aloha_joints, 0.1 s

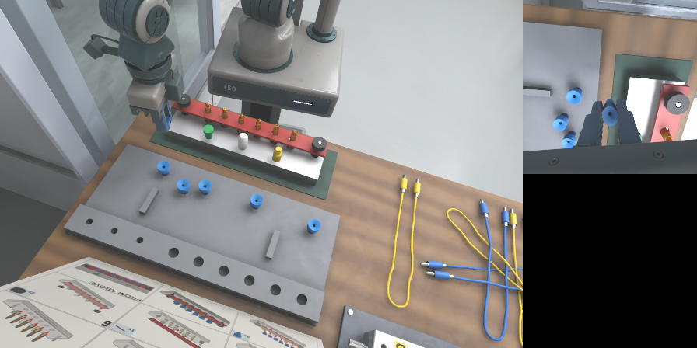R joints 14 11 -6 121 2 48 66, 432 -134 92, 0 1 -100, -100 -4 0, 15. Torso joints 474. Camera 812 80 588, -53 -2 -85, -18 98 9
[0.250, 0.199, -0.110, 2.113, 0.037, 0.830, 1.150, 0.14, 0.474]

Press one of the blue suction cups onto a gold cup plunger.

[0.223, 0.063, -0.083, 2.247, 0.015, 0.836, 1.082, 0.08, 0.474]
